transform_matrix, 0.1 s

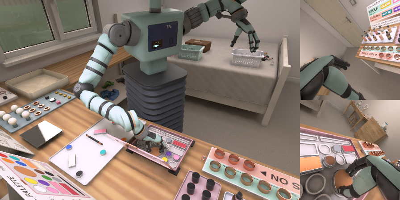R 392 -266 28, 0 0 -100, 56 83 0, 34, tips 12 16 105, 20 62 105, 5 62 105. L 417 177 411, 0 0 -100, -100 0 0, 81, tips 13 10 103, 18 -89 104, 3 -90 105. Base. Camera 863 -554 642, -73 43 -53, 53 85 -4
right matrix: -0.827 0.563 0.001 0.392 0.563 0.827 -0.002 -0.266 -0.001 -0.001 -1.000 0.028; gripper: 0.034; thumb: 0.012 0.016 0.105; index: 0.020 0.062 0.105; middle: 0.005 0.062 0.105
left matrix: -0.002 -1.000 0.002 0.417 -1.000 0.001 -0.004 0.177 0.004 -0.002 -1.000 0.411; gripper: 0.081; thumb: 0.013 0.010 0.103; index: 0.018 -0.089 0.104; middle: 0.003 -0.090 0.105
base: 0.000 0.000 0.000

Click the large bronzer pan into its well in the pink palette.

right matrix: -0.827 0.563 -0.001 0.392 0.563 0.827 0.000 -0.266 0.001 0.000 -1.000 0.024; gripper: 0.033; thumb: 0.013 0.016 0.105; index: 0.020 0.061 0.105
left matrix: -0.002 -1.000 0.001 0.418 -1.000 0.002 -0.004 0.177 0.004 -0.001 -1.000 0.410
